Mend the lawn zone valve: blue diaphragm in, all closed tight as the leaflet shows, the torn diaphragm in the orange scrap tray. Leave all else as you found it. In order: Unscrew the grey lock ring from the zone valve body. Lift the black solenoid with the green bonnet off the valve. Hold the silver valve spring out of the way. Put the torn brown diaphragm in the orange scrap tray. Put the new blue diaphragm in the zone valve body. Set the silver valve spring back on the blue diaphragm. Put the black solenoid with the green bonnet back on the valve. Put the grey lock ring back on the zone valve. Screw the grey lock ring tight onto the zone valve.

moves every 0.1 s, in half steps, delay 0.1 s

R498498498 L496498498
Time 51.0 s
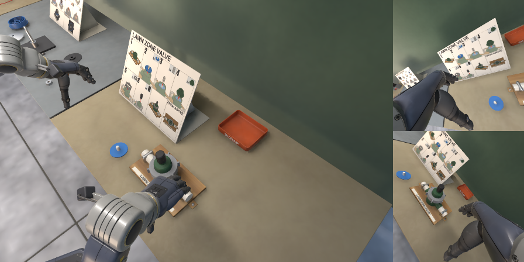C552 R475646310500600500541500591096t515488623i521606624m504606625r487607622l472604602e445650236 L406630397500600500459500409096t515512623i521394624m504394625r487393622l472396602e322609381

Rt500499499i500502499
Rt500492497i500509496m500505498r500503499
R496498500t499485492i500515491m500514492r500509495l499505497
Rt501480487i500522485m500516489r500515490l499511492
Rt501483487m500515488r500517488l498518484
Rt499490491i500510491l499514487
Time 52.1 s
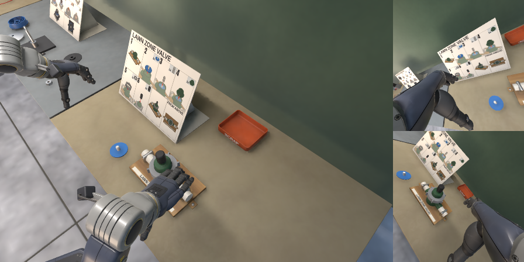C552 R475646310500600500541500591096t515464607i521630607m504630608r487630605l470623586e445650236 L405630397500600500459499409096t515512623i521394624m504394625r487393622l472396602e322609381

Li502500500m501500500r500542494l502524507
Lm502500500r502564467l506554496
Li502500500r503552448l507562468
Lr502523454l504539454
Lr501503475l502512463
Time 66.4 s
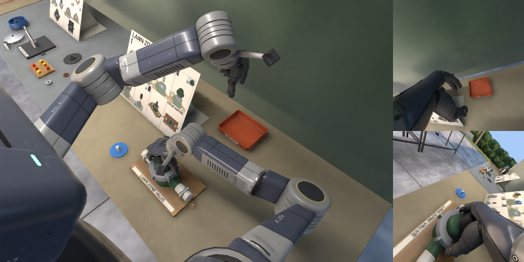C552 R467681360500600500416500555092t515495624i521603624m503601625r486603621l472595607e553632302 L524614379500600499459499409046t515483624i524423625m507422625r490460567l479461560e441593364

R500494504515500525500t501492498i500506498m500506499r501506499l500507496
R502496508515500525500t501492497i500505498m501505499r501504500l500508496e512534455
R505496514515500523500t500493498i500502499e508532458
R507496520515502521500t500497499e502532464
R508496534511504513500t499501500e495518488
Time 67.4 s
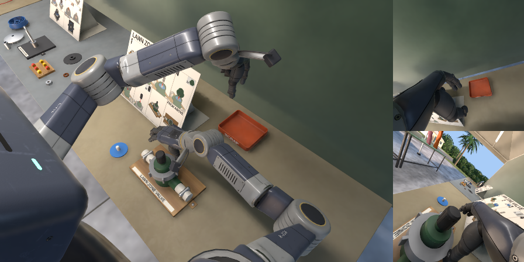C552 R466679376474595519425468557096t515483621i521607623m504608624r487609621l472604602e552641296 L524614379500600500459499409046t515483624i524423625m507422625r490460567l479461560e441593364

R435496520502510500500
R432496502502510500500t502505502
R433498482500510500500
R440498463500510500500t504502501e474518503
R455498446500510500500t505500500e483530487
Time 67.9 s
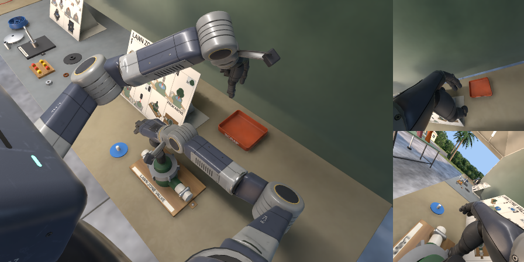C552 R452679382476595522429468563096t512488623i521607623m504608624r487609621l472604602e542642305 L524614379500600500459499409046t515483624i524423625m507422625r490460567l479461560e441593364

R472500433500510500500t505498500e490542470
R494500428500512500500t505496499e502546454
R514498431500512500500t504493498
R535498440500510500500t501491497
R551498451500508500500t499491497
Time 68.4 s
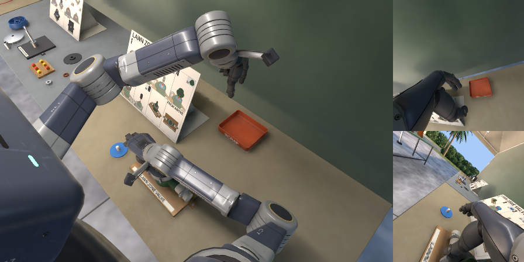C552 R445679366478594524437467570096t518492624i521607623m504608624r487609621l472604602e540652296 L524614379500600499459499409046t515483624i524423625m507422625r490460567l479461560e441592364

R563498471500510498500t497492497
R569500488500510498500t496494498
R571500508500508498500t495496498e540486470
R568500526498508500500t495498499e538476490
R557498545498508500500e527474509
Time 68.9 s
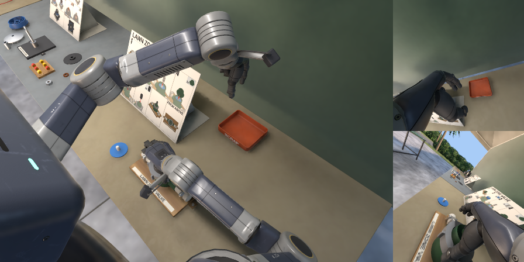C552 R462678360480594526443467576096t520483621i521607623m504608624r487609621l472604602e549656281 L524614379500600500459500409046t515483624i524423625m507422625r490460567l479461560e441593364

R541498560500508498500t495501500e511476525
R522498567502508498500t495503501e496478540
R502498568502510500500t496504501e485482549
R481496563500510500500t500504501e471488554
R463496556500510500500t504504501e459494554
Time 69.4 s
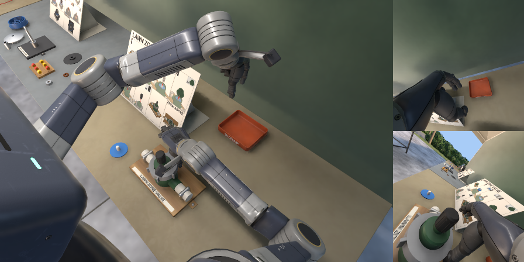C552 R472678376483595527450468580096t514483620i521607623m504608624r487609621l472604602e550650288 L524614379500600500459500409046t515483624i524423625m507422625r490460567l479461560e441593364

R448498543502510500500e453500549
R437498525502510500500t505505502
R430498502502510500500t505505502
R431500482502510500500t505505502
R440500463500510500500
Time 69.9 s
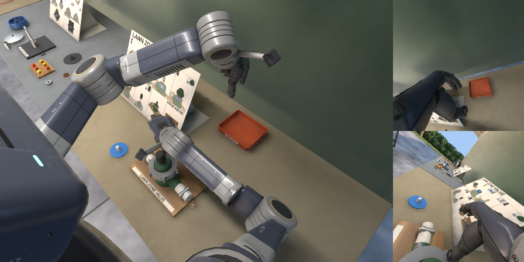C552 R461678387485595529457468584096t514488622i521607623m504608624r487609621l472604602e538650300 L524614379500600499459499409046t515483624i524423625m507422625r490460567l479461560e441593364

R453498448500510502500
R470498436500510502500t503499500e483530475
R490500428500510500500t502498499e494530466
R512500431500510498500t501496499e504532454
R531500436500510498500t500494498e511530443
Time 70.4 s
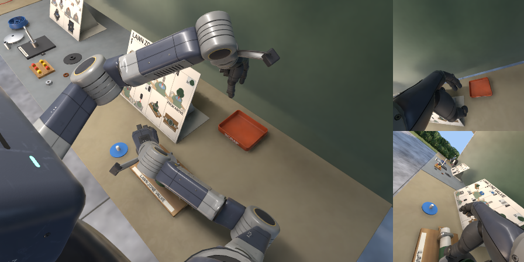C552 R449677373488595530465467588096t518495624i521607623m504608624r487609621l472604602e531658296 L524614379500600499459499409046t515483624i524423625m507422625r490460567l479461560e441593364

R549500449500510500500e521526439
R562500465500510500500t497496499e525522439
R571498484500510498500e527512448
R574500504500510498500t494500500e528502460
R572500526500508498500t492503501
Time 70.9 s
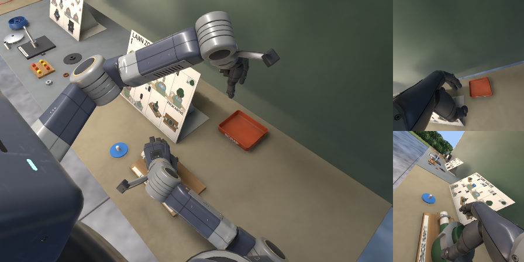C552 R462677361490594531474467591096t524487622i521607623m504608624r487609621l472604602e535664280 L524614379500600500459500409046t515483624i524423625m507422625r490460567l479461560e441593364

R563500545500508498500
R547500562500510498500t492507501
R528500571502510500500t496507501
R504498572502508500500e497476556
R484496567502508500500e487472565
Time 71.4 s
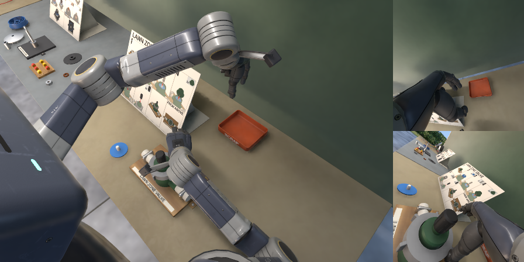C552 R477677373494595531483468593096t513488622i521607623m504608624r487609621l472604602e540661281 L524614379500600500459499409046t515483624i524423625m507422625r490460567l479461560e441593364

R465494556502510500500t501501501e473476564
R452496545502510500500e461482558
R441498527502510500500t503501501e457486550
R438498509502510500500t504502501
R458498500t505501500
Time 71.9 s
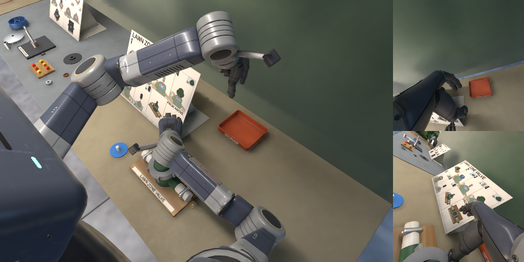C552 R468677387497595532490468594096t511490622i521607623m504608624r487609621l472604602e532655298 L524614379500600500459499409046t515483624i524423625m507422625r490460567l479461560e441593364

Rt505500500
Rt505500500
hold
R496500494500502500500
R473498483500506500500
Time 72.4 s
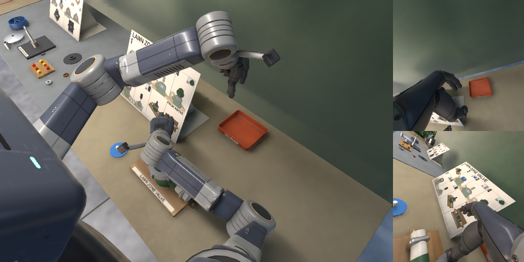C552 R463677388498595532493467594096t515490622i521607623m504608624r487609621l472604602e528655300 L524614379500600500459500409046t515483624i524423625m507422625r490460567l479461560e441593364

R452498469500508500500t503499500
R453498450500510500500t503498500
R467500438500510500500
R488500431500510500500e493518480
R508498429500510500500t500497499e506520472
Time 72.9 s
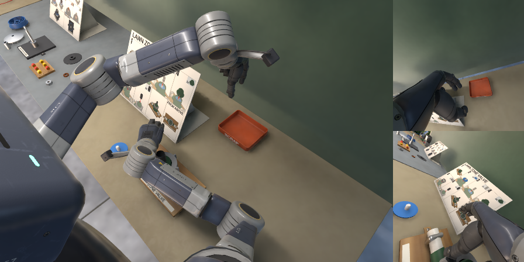C552 R455676380499595532499468595096t518493623i521607623m504608624r487609621l472604602e522658300 L524614379500600499459499409046t515483624i524423625m507422625r490460567l479461560e441593364

R531498436500510500500t499497499e514524459
R545500445500510498500t496497499e521526451
R554500461500510498500e523522453
R557500477500510498500t492500500
R552500491500508498500t492502500
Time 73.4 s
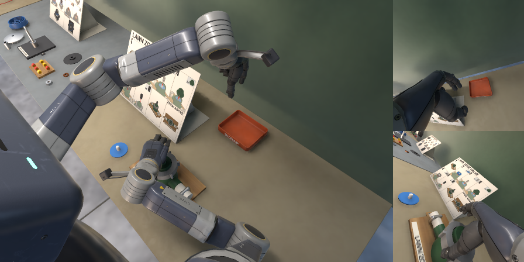C552 R462676363502594533509467594096t523489622i521607623m504608624r487609621l472604602e526664289 L523614379500600500459500409046t515483624i524423625m507422625r490460567l479461560e441593364

R540500502498508498500t491503500
R518504505488506501500
R498508506478502501500t494504500
R484508505472500502500t496504501
R482508503472500504500
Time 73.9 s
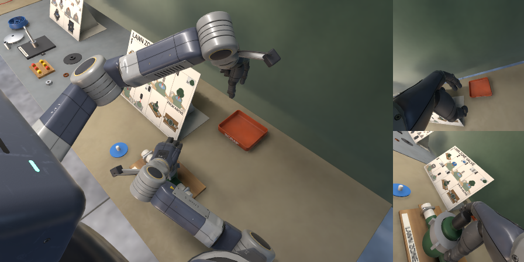C552 R470677361503597526515474595096t515488622i521607623m504608624r487609621l472604602e527665287 L524614379500600500459500409046t515483624i524423625m507422625r490460567l479461560e441593364

R486506503472500506500t501503501
R494506500474500503500t502502501
R498502500484498503500t503501500
Rt503500500
R500498498500500500500t503498500
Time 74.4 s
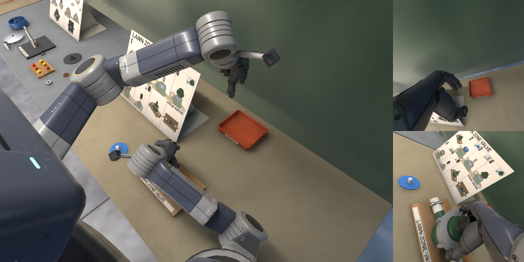C552 R467680360500600500515500599096t513491623i521607623m504608624r487609621l472604602e524660295 L524614379500600500459499409046t515483624i524423625m507422625r490460567l479461560e441593364

R500498498
Ri500497501m500496501r500494500l500496502
R500500498t500507502i500489502m500489501r500486500l500491504
R500502498500498500500m500489501r500488500l500495502
R500500498500488500500i500492501m500494500r500494500l500498501
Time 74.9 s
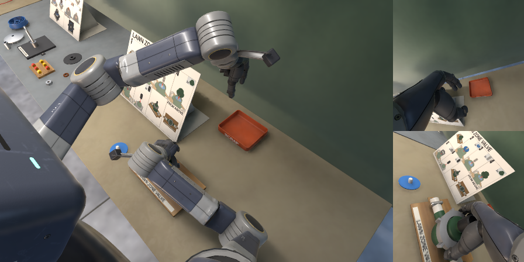C552 R467680361500600500514500599094t515491623i521600625m504601625r487600621l473596607e524660295 L524614379500600500459500409046t515483624i524423625m507422625r490460567l479461560e441593364

R500500498500478500500i500498500r501498501l500501500e520496493
R498500496500474500500t499518502i500493501m500498500r501497501l499500500
R498500496500468500500t499531502i500486502m500493500r501495501
R498500498500444500500t499540500i500480502m500490500
R500500498500420500500t500537500r501494501
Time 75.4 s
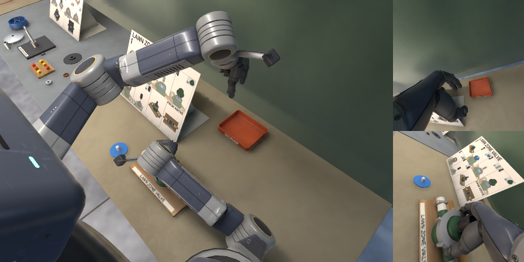C552 R467680360500600500489500599089t516494624i521599625m504598625r487599621l472594607e528660293 L524614379500600500459500409046t515483624i524423625m507422625r490460567l479461560e441593364

R500500498500404500500i500479502m500489500l500499501e556478495
R500500498500394500500t501535500
R500500500500392502500i499478502
R500500500500400502500
R500494500500438502500
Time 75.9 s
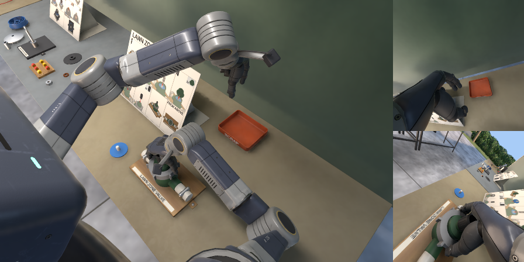C552 R467680360501600500418501558088t515495624i521599625m504599625r487595622l472592608e540653295 L524614379500600500459499409046t515483624i524423625m507422625r490460567l479461560e441593364

R500492498500478502500
R500490498
R500490498t501536500i499477502m500487501
hold
hold
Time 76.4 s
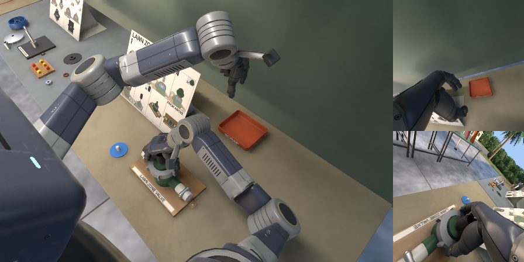C552 R467678360500600500406500533088t515495624i521599625m504599625r487594622l472592608e541649299 L524614379500600500459500409046t515483624i524423625m507422625r490460567l479461560e441593364

Rt502537500i499476502m499487500r501499499
hold
R498496498
R498480498500506500500t502538499r501497500
R500458498500514500500
R500434498500522500500
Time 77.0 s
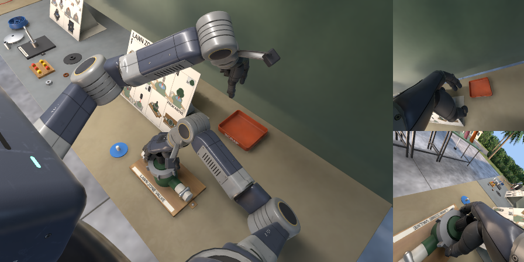C552 R467676361499600500406499535088t515495624i521599625m504598625r487593621l472592608e541649299 L524614379500600500459499409046t515483624i524423625m507422625r490460567l479461560e441593364

R502418496500528500500e513468521 L496498498
R519420487500530498500 L482496507500504500500
R541434476500530498500 L463494516500508500500
R564468466500526500500 L441494525500516500500
R580502460500518500500 L423498528500522500500
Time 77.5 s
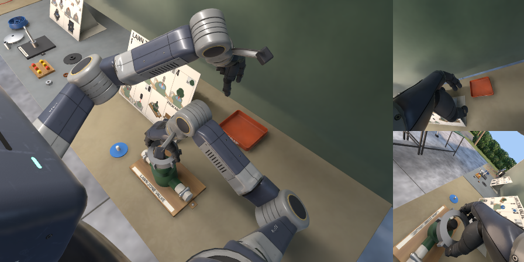C552 R472657358500600500418500557088t515495624i521599625m504598625r487592622l472592608e545643301 L520613381500600500457499410046t515483624i524423625m507422625r490460567l479461560e437593366

R588518455498514500500 L411508521500526500500e399532527
R588520453498512500500e529532414 L404520511500530500500e393538520
R588520453500512500500e523534415 L408534495500534500500e394550510
R588520453500512498500e515534415 L415546481500534500500
R590518453500512498500e503526414 L426552466500534500500
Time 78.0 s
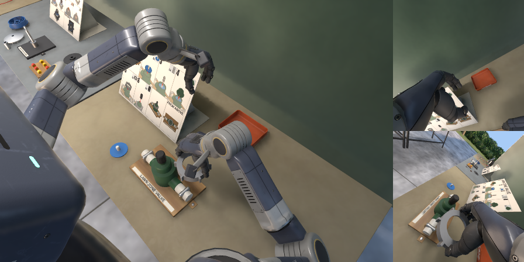C552 R495661347499600501428499569088t515495624i521599625m504598625r487592622l472592608e554652279 L497618385500600500435500424046t515483624i524423625m507422625r490460567l479461560e410603371

R588522453498512498500e495528416 L435562455498532502500
R582534458498512500500e482530419 L443566449498530502500
R572550464498510500500e468532424 L447568447500530500500
R545572476498506498500t503538499i499475501e452536436 L447568445500530500500
R517590489500504498500e441538453 L447568445498530502500
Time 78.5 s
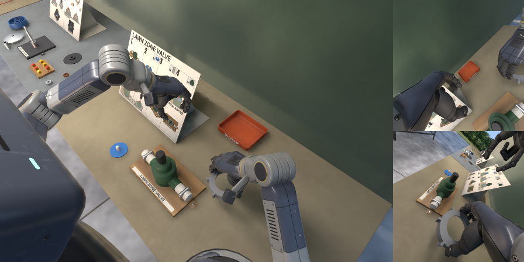C552 R517668337499600501436499577088t515495624i521599625m504598625r487592622l472592608e550661255 L481633375500600500417500445046t515483624i524423625m507422625r490460567l479461560e389622365

R504594498 L449572449498528502500
R500588498 L455576454500526500500
R498570498 L470580468500518500500
R500550498 L485580483500510500500e473552443
R500536498 L496568492e484536457
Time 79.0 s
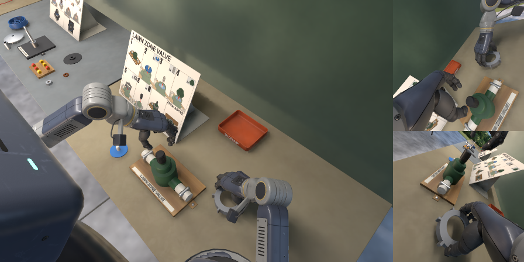C552 R521693334500600500438500578088t517495624i521599625m504598625r487592622l472592608e534670245 L468655361500600500405500469046t515484624i524423625m507422625r490460567l479461560e374641349

R500526498 L498554496
R500514498 L498540498
Rt500538499 L500528498
L500514498
hold
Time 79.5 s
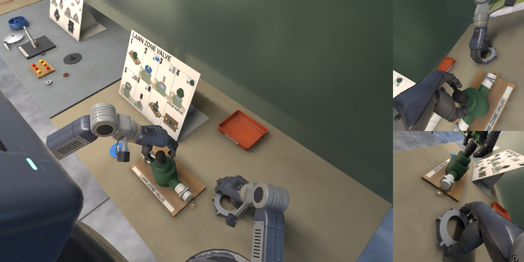C552 R521699334500600500438500578088t516495624i521599625m504598625r487591622l472592608e530671244 L467669360500600500404500471046t515484624i524423625m507422625r490460567l479461560e371648340

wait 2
R500500498
Rt500528501i499482502m500491500r501499500 L500500498t500496500i500504500m500503500
Rt500509501i500494501m500497500l500501500 L500502500t500495500m500504500
R500498498t500499500i500501500m500501500r500501500 L498504500i500505500m500504500
Rt500498500i500502500m500502500r500503500l500502499 Lt500497500i500504500m500504500
Rt500498500i500503500m500503500r500504500l500503499 Lt500497500i500504500m500504500
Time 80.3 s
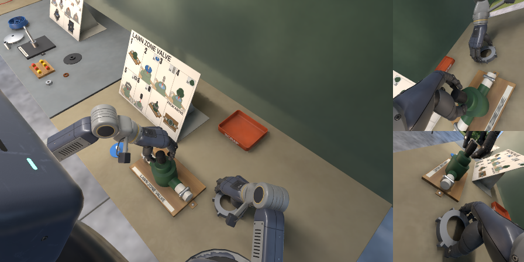C552 R521699334500600500438500578092t516492624i521600625m504599625r487592622l472592608e530671244 L467671360500600500404500471037t515479624i524427625m507426625r490460567l479461560e371649340

R500492498t500497500i500503500m500504500r500505500l500504498 Lt500497500i500504500m500504500
R500486498t500494499i500505499m500509499r500516499l500511495 Lt500497500i500504500m500504500
R500474498i500504499m499509499r501517498l500508496 Lt500497500i500504500m500504500
R498462498t499498499m499508498r501515498 Lt500497500i500504500m500504500
R498456498r502508498l499505497 Lt500497500i500504500m500504500
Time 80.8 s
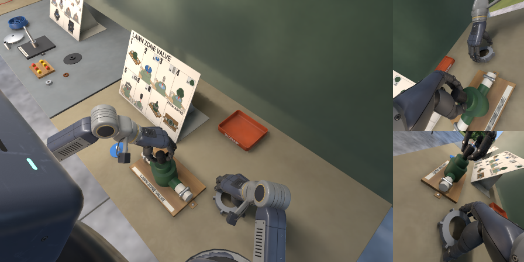C552 R521695334500600500438500578096t516487623i521607624m504609625r487608621l472602604e532670244 L467670360500600500404500471028t515476624i524433625m507433625r490460567l479461560e371649340

R500458498l500503498 Lt500501500i500499500m500504500
R500474498m500498500r501498500 Li500499500m500504500
Rm500496501r499495501 Lt500496499i499503499m500501499r500500499l500500499
Rr499495501 Lt501486497i499508498m499503498r500500497l500500497
Lt501485497m499503498l501500497
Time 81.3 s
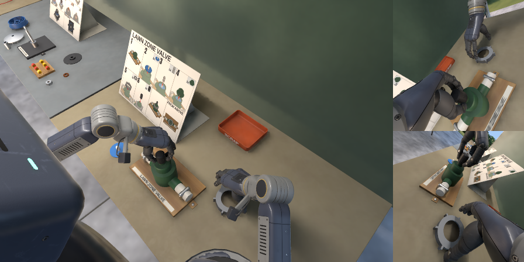C552 R521688334500600500438500578096t515487622i521607624m504609624r488610620l473603603e537669246 L467670360500600500404500471025t515476624i524435625m507436625r490460566l478461560e371649340

Lt501485496i499507498m499505498r500500497
Lt501485496i499508498m500506498r500500497l501499497
Lt501485496i499509498
R502500498 L502498498t502485496r500500497
Lt502484496m500506498r500500497l500500498
Ll500500498
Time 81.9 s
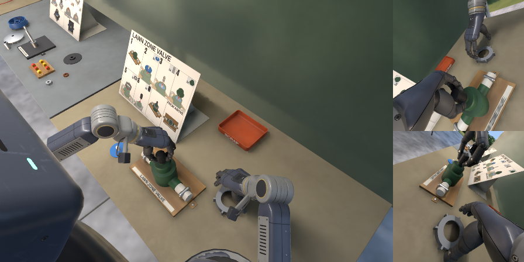C552 R521688334500600500438500578096t515487622i521607624m504608624r487608621l473603603e537669246 L467670360500600500404500471022t515473624i524435625m506436624r490460561l479460555e371649340

Lt502483495i498510497r500499497l500500498
Lt502482495m500507498l500499498
R500488498t500507502i500492502m500492501r500492501l500493504 L500488498
R500468498t500510502i500488502m500488501r500489501l500490505 L500468498t502481495r500499499
R490446503r500489501l500489505 L492448504i498511497m500507497l500499499
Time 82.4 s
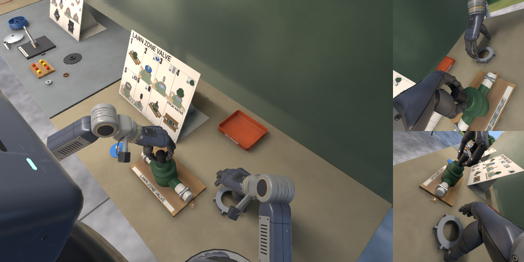C552 R521686334500600500438500578096t515490623i521603625m504604625r487604621l473599605e537668247 L467669360500600500404500471022t515473624i524435625m506436625r490459557l478459552e371648340

R472428510500502500500t500510501i500489500m500488500r500488500l500489503e554472541 L479432517
R449432521500506500500t500512500i500489500m500488500r500488500l500489502 L460442538t502479493i498512496m499509496r499499499
R424452534500508500500t500512500i500489500m500488500r500488500l500488500 L439472559
R406472543500510500500t500511500i500488500m500488500r500488500l500489500 L424496572r499499499e458488472
R400482545500510500500t500511500i500489500m500488500r500488500l500497500 L420504574
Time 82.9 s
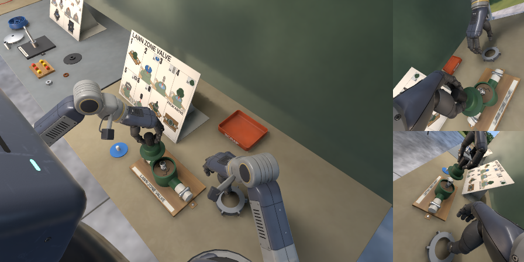C552 R508671340500600500441500581062t515507624i521585626m504585625r487585622l473580609e548663259 L457657371500600500404500471022t515473624i524435625m506437625r490458556l478458551e368642343

R400486545502510502500t500510500i500489500m500489500r500489500l500497500 L422506574
R402486543502510502500t500510500i500495500m500495500r500495500 L424506572
R404486543502510500500t500501500r500497500e481472595 L426506572500500502500
R404486543502510500500t501508499i500494499m500496499e471468596 L426504574
R410500541500510502500t500501500i500498500m500499500e460478576 L426504574
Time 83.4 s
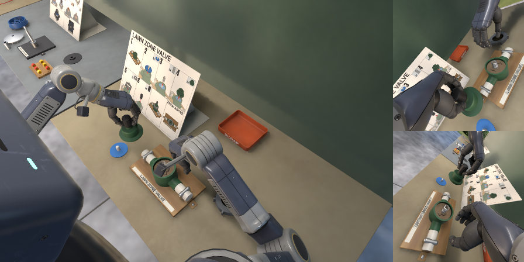C552 R481667353501600500449500586040t515519625i521574626m504574625r487574622l473575609e545657284 L435659392500600500404500471022t515473624i524435625m505437625r489458556l478458551e360640337

R422524534500510502500t501509498i500495499m500497499e457492548 L424506572
R447542521t500499500i500502500m500501500e469506518 L426506570
R478550505502502500500 L428504570
R500548498 L428502572
R504538496 L428504572e510464536
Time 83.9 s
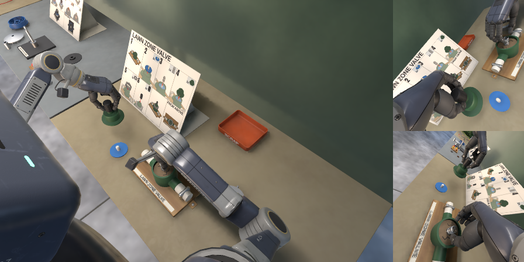C552 R466676360500600500454500589034t515522624i521571625m504572625r488573622l473575609e536655295 L414661412500600500404500471022t515473624i524435625m505437625r489458556l478458551e359635340

R504524498 L432516568e512464535
R502510498 L437536561
L452558545
L477580519
L496582502
